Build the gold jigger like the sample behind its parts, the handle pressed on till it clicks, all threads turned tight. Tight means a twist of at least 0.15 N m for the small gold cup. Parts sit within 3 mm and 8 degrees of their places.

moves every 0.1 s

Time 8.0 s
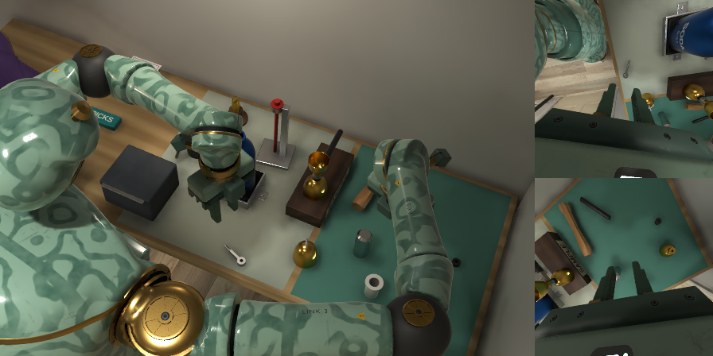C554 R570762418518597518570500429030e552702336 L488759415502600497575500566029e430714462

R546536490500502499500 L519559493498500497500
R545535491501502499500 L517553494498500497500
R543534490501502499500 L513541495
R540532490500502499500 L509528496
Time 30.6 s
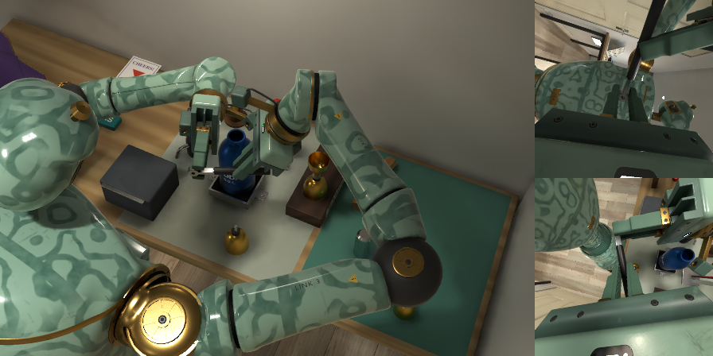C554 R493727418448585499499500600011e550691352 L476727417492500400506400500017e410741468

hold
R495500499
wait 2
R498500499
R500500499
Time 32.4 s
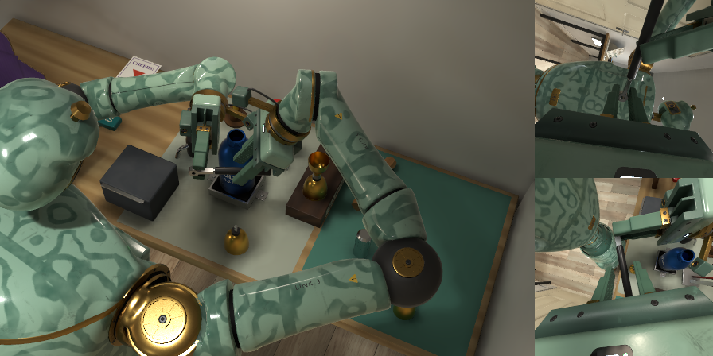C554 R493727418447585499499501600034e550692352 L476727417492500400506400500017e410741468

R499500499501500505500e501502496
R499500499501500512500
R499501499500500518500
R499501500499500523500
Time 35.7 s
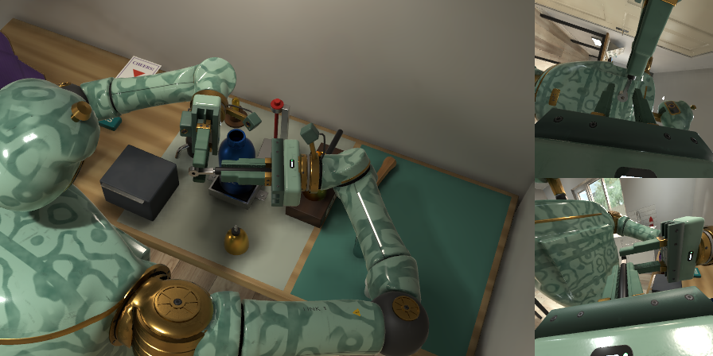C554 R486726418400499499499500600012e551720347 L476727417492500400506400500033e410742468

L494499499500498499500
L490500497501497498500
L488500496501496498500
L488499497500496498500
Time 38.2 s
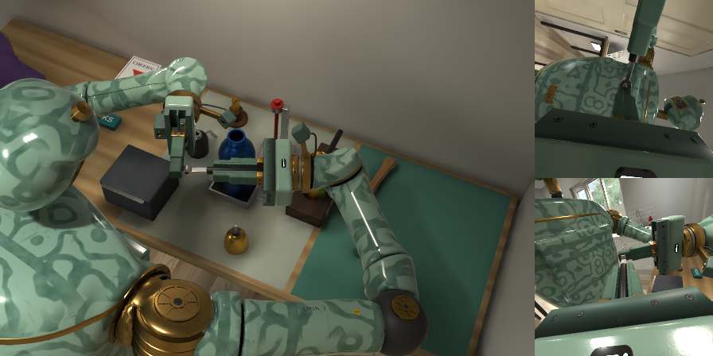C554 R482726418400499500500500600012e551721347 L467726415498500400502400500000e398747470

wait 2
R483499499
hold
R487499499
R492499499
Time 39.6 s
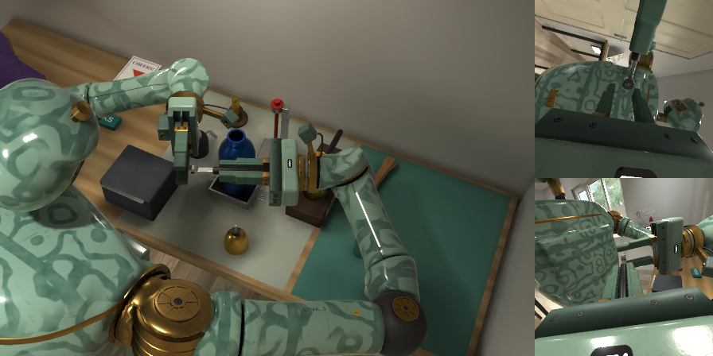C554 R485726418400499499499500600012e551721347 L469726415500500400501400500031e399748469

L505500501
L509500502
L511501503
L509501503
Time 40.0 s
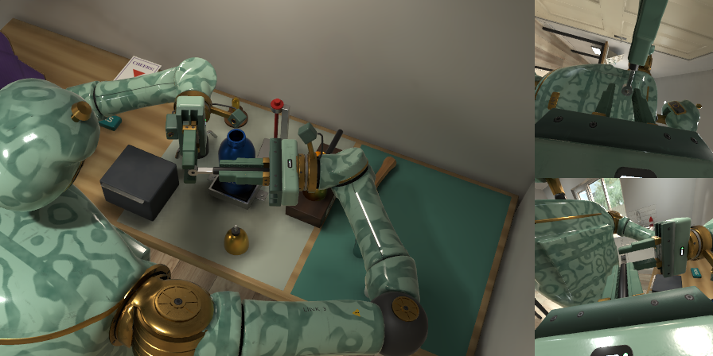C554 R485726418400499499499500600012e551721347 L473727416500500400502400500031e402746469

L505500502
hold
L500499499
L500499499501500500469
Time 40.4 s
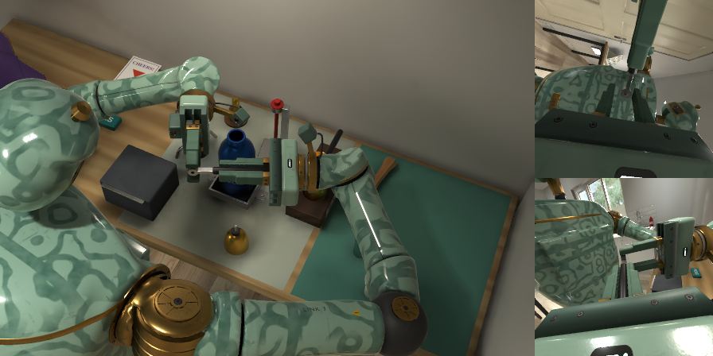C554 R485726418400499499499500600012e551721347 L474727417500500400501400500031e403746469

hold
L499501499500500500500
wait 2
L500501500
hold
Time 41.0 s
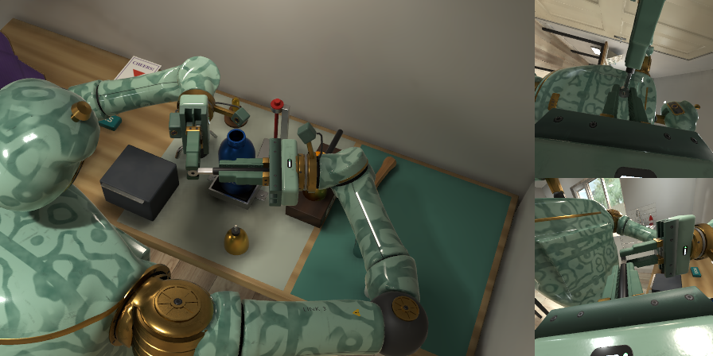C554 R485726418400500499499500600012e551721347 L474726416500500400501400500017e403745469

hold
R502498499
R504498499
hold
hold
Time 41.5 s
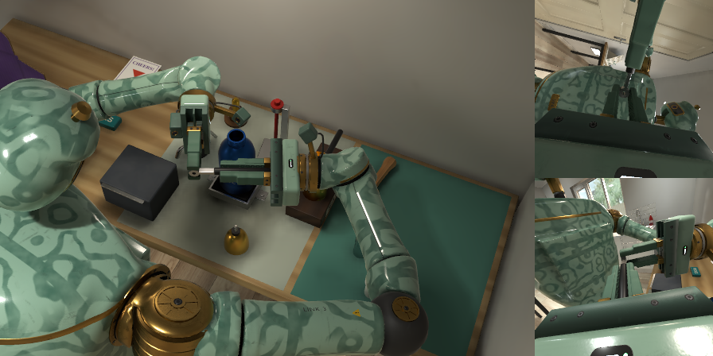C554 R485726418400500499499500600012e551721347 L474726416501500400501400500017e404745469

hold
R500498500500500501522
R499498500
R498499499
R501501499500500501500
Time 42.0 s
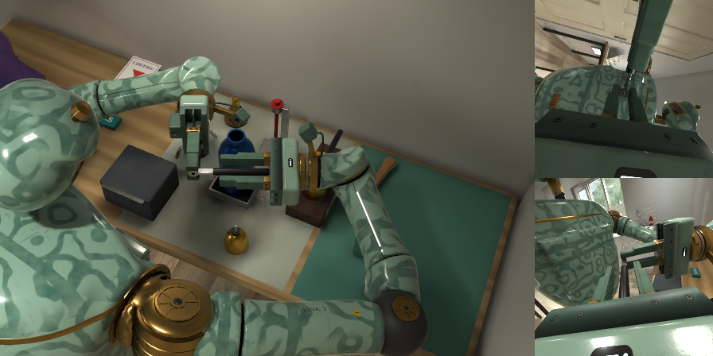C554 R485726418400499499499500600034e551721347 L474727417500500400501400500017e403745469

R513501500
R527500500e501495498
R536500499e501493499
R540500499 L500502499502500501500
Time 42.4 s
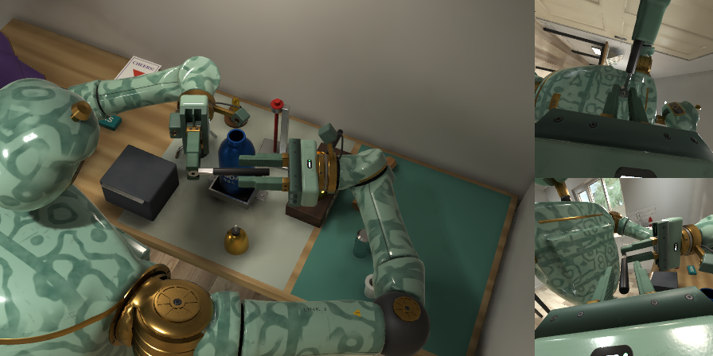C554 R495726418400498499499500600034e551719346 L474727417500500400501400500017e403745469

R541503498497500498500 L505514498513497506500
R540507496491501494496 L511527498524494512500e503482509
R538516492481503487500 L514534499532492515500e507475510
R536524487471505480500 L515538499536491516500
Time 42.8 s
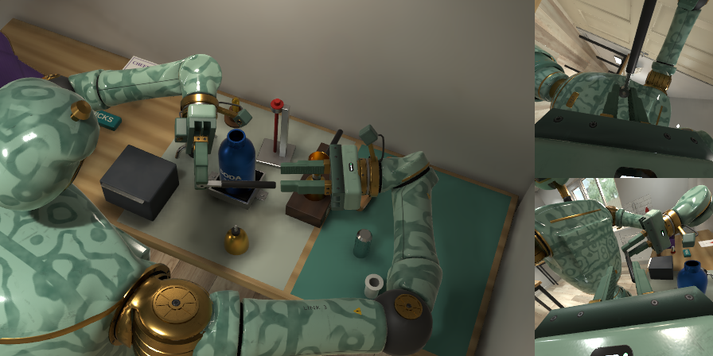C554 R511729417400505501501510600030e552716345 L477735416504525403514404476017e405738472

R534528483465505476500 L515539501537489516500
R534530482464506475500 L515539503538487515500
R535530482464507474500 L514537504537486514500
R536530481464509473500 L514536504537484513500
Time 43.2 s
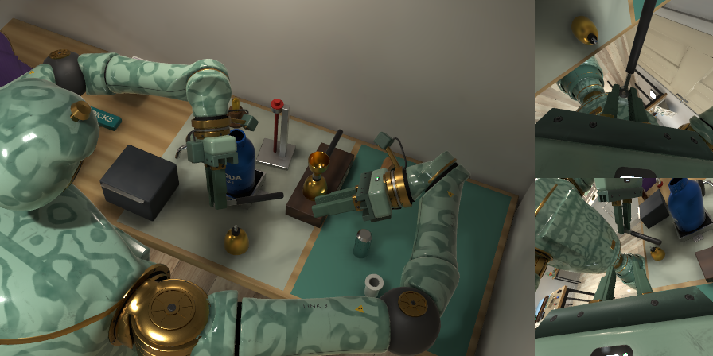C554 R528743409410543496525558577030e552710344 L485755417507578438545442432017e413724473

R537530480466513472500e500482499 L514535504537483512500
R537529480468516471500 L514533505536483510500
R537528481472518472500 L511527505531485508500
R538529482474521471500 L508520504525488505500
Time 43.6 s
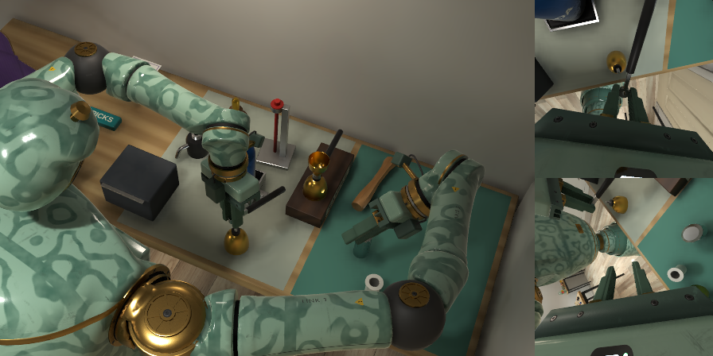C554 R542754402429569488560569540030e552704343 L490768419503598482566485427017e427713464

R538528482476524470500 L505510502514493502500
R538527482479525468500 L501503500505498501500
R537525482481525468500
R537524482482524469500
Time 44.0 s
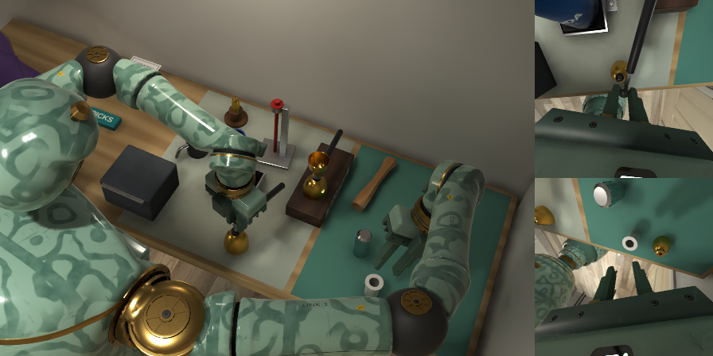C554 R561768393464591479593533486030e552703339 L492772420500600501573500431017e432710460

R531520485485520474500
R523515489489516479500
R511508494494508488500
R503502498
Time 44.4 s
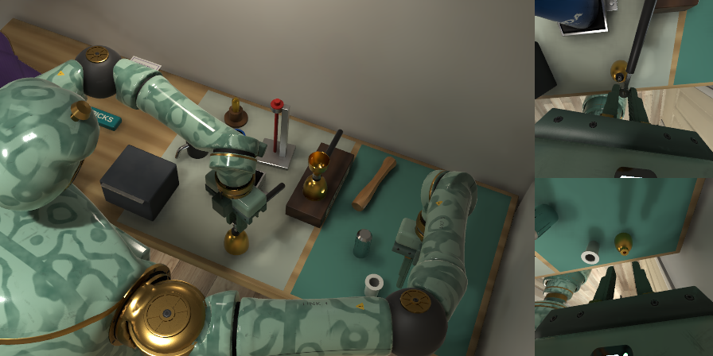C554 R572774388486594469592501461030e552704340 L492772420500600500573500431017e432710460

hold
R499499500500500500500
hold
R500501500 L499500500
R501510500 L498505505
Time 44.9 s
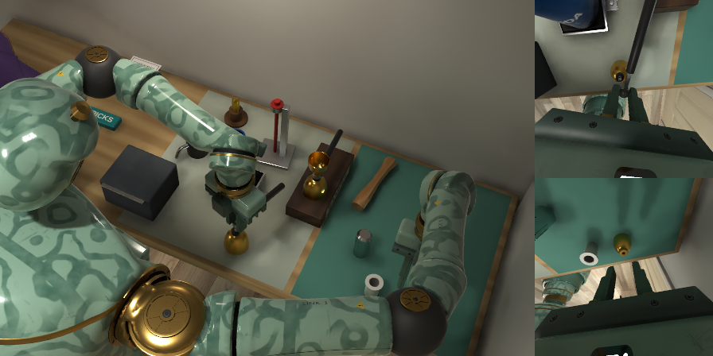C554 R572775388487594469592500460030e552704340 L492772420500600500573500431017e432710460

R501519499 L497509509
R500522497 L498510508
R499519496 L499509503
R499514496
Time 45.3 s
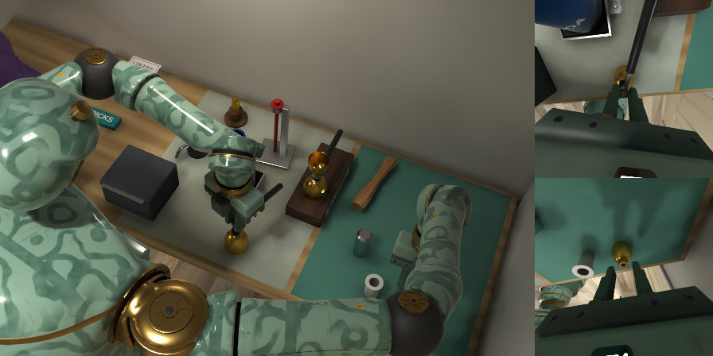C554 R572783387486594468592500461030e552708341 L491777422500600500573500431017e430713462

R498509497 L499501499
R499504498 L499501500
R499501499500500500470 L500503500
L500504500
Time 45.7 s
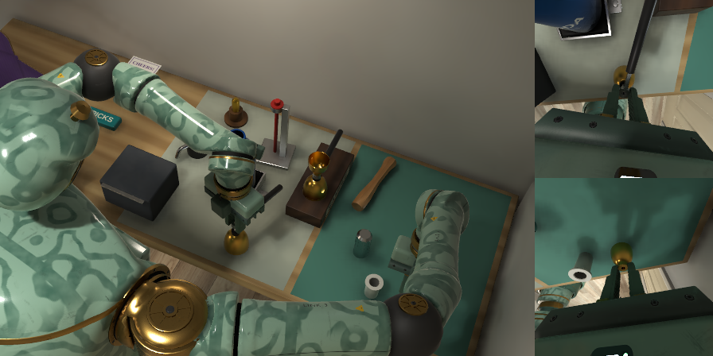C554 R572786386486594468592500460015e552710341 L491778422500600500573500431017e430713462

L500504500
L499502500
hold
hold
hold
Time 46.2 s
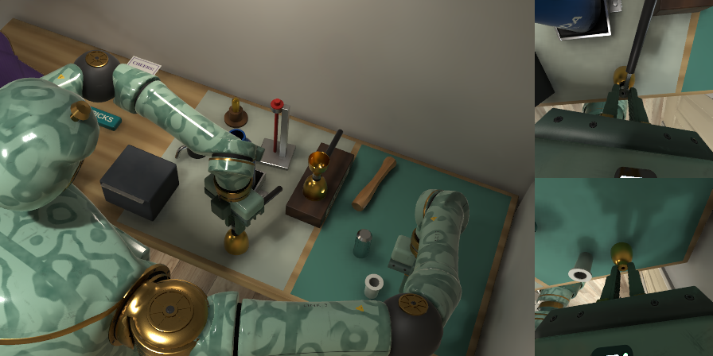C554 R572786386486594468592500461015e552710341 L491779422500600500573500431017e430714462

R500485500 L500505499
R499470501 L500511499
R497462504503498502500 L499508500
R494458510506495505500 L499502500500500500513
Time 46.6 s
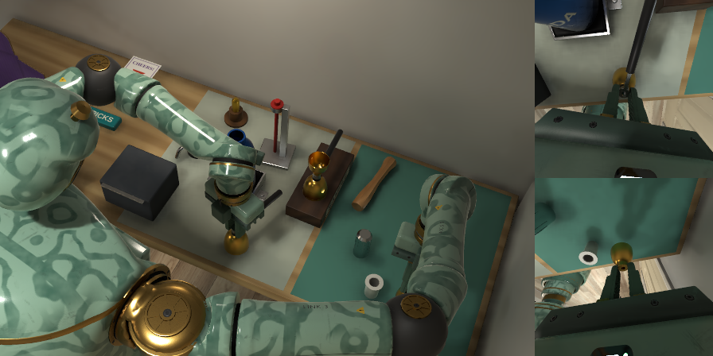C554 R571773388485595471593503463015e552705338 L491782422500600500573500431018e430716461

R490454519510491509500
R486451526514487512500
R485448530517486514500
R484448530517486515500 L499497500
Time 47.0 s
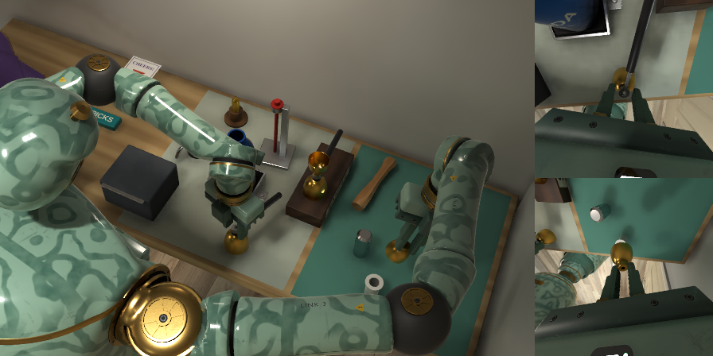C554 R565751399472595488595526484015e552698339 L491782422500600500573500431030e430716461

R482448531518486515500 L500486500500500499500
R479449532519486514500 L499473502499500497536e494490508
R473454534521485513500 L495465507495502490500
R467461536522485512500 L493463515491504481500
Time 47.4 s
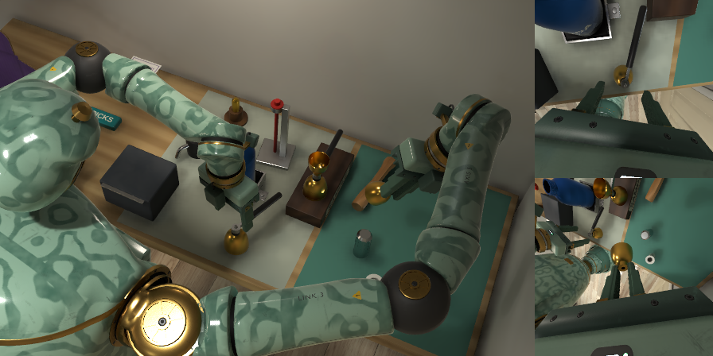C554 R555731414453588507588545516015e551693344 L490770425511599495571489430066e426713466

R459470538524486511500 L489461523487506471500
R453478539525487510500 L486458527484507464500
R450487537524488509500 L485456528483508462500
R449494535524490508500e502518504 L484455529483508461500
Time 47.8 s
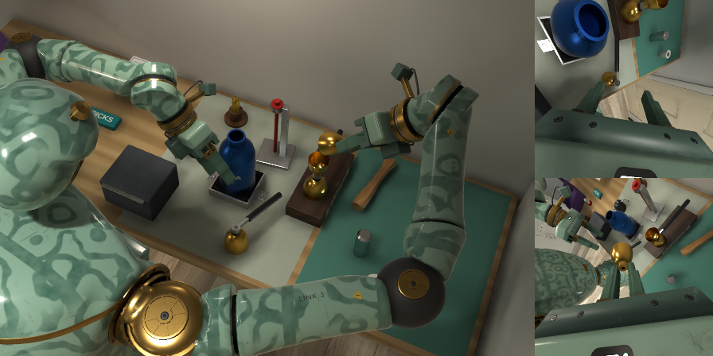C554 R535722430438574525574545550015e551697347 L484751436557577469544441432066e393723481

R447498532525491507500e502519501 L483454530483508460500
R445499528525492506500 L481453530483508461500
R443501524526493505500 L481454530484507462500
R442503519527493505500 L482457529485506465500
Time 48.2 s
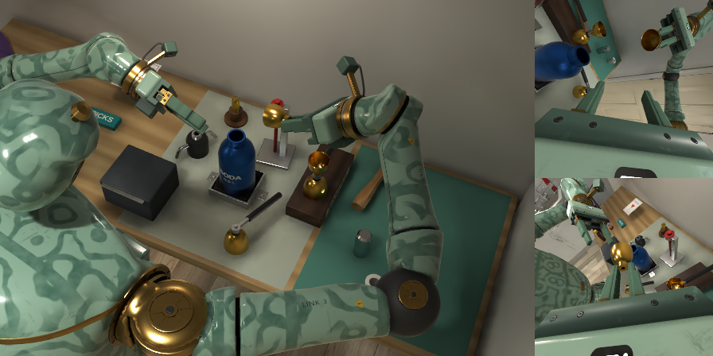C554 R511722442429556542564527572015e552706348 L476732449581526448495415448066e365739478

R441505513527494504500 L486466524487504472500
R443505509525495503500 L490477516491503481500
R453504504520496503500 L495488508495502489500
R467504501514498502500
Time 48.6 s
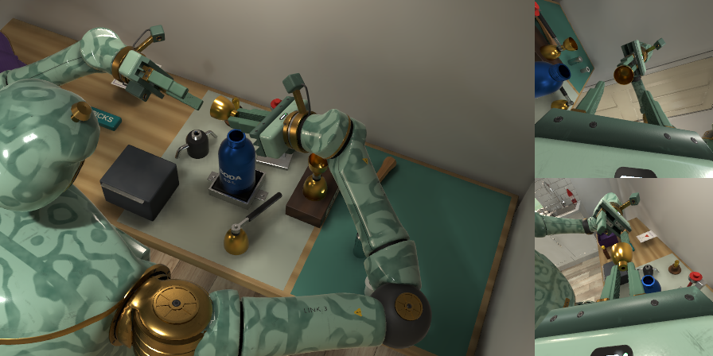C554 R489724446423537552557503582015e551717349 L472723455582500443472413459066e361749472

R483503500508499501500
L500500499
hold
hold
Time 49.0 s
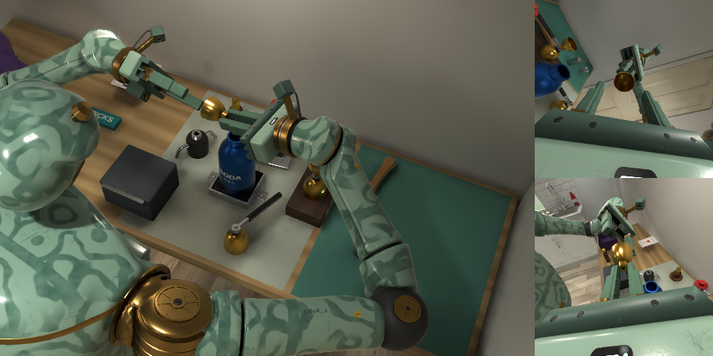C554 R486724446423534553557500582015e551719349 L473723455582500443471413459066e361750472

L509499494
L518498489
L519498488
L516499489
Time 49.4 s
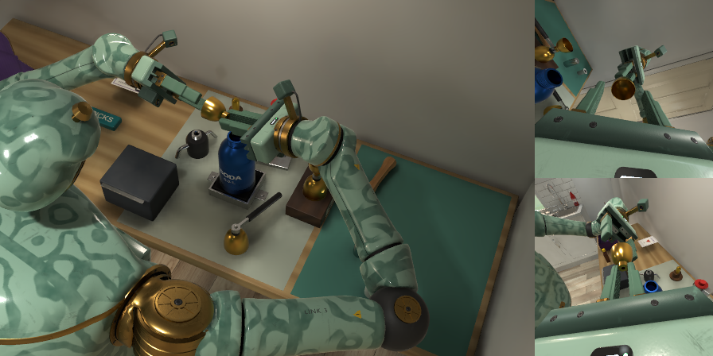C554 R486725446423535553557500582015e551719349 L479723451582500443471413459066e367750473

L512500491
L511500492
hold
L502499498
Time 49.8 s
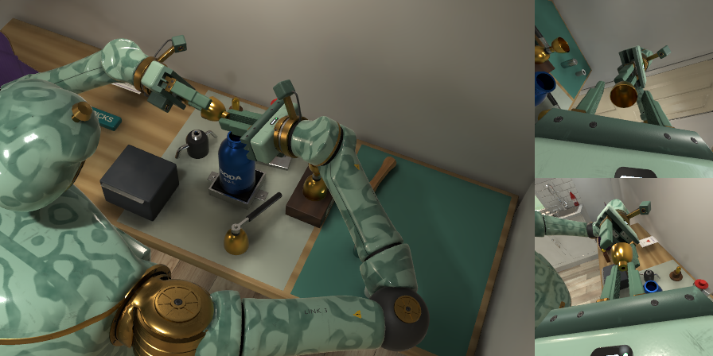C554 R486725446423535553557500582015e551719349 L483723448582500443472413459066e371750473

hold
L499499499500500500468
hold
hold
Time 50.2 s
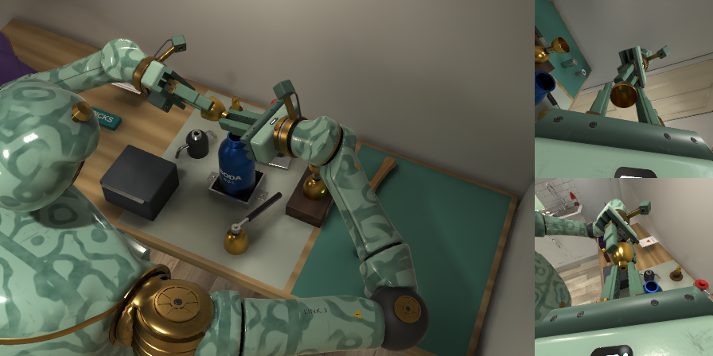C554 R486725446423535553557500582015e551719349 L483723448582500443472413459041e371750473

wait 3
R499499500500500500517 L500500499500500500490
hold
hold
R500500499 L499499500
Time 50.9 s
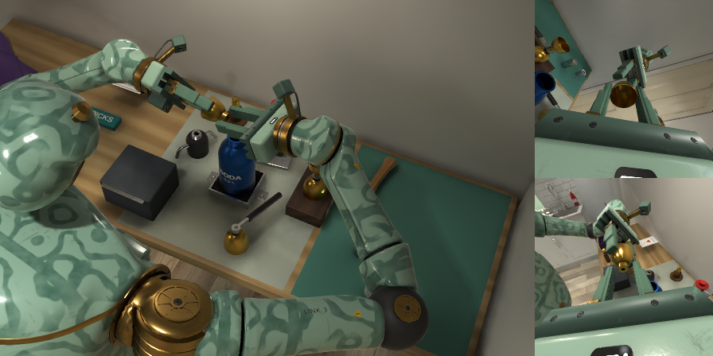C554 R486724446423535553556500583032e551719349 L483723448582500443472413459041e371750473

R506497495
R515492488
R523493482500501500536 L502504497498497507500
R526499477 L506514492493493519500e496482509
